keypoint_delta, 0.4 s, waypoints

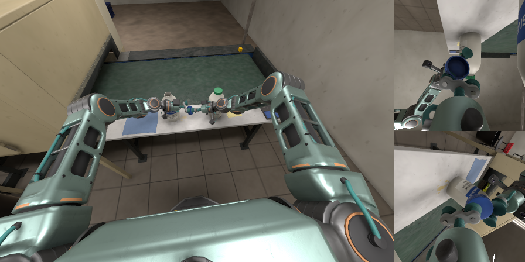R -16 606 556, -85 47 25, -52 -62 -59, 0. L -51 557 535, 91 33 24, -17 -23 96, 40. Camera 726, 0 83 55, 100 0 0

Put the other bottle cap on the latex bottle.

R505498498502502503501502503 L495500500500499503501499503
